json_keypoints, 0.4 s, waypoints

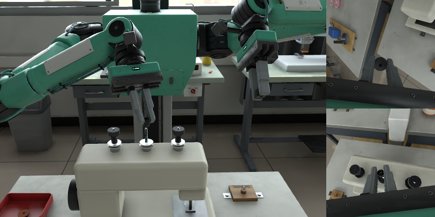R 609 -6 308, 66 24 -71, 34 -94 0, 13. L 587 242 354, 67 -1 -74, -74 -13 -66, 23. Base. Camera 1195 15 576, -92 2 -39, 3 100 0
{"right": {"points": [528.9, -35.3, 393.1, 603.1, 9.1, 308.2, 614.2, -21.8, 308.2]}, "left": {"points": [506.7, 243.5, 443.4, 570.7, 239.1, 339.7, 602.8, 244.6, 368.3]}, "base": [0.0, 0.0, 0.000]}

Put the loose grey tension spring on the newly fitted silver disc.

{"right": {"points": [529.8, -36.1, 371.5, 605.0, 5.7, 286.7, 614.3, -20.3, 286.7]}, "left": {"points": [506.8, 243.6, 443.3, 574.9, 239.9, 343.2, 598.8, 244.0, 364.5]}, "base": [-0.1, 0.1, 0.000]}
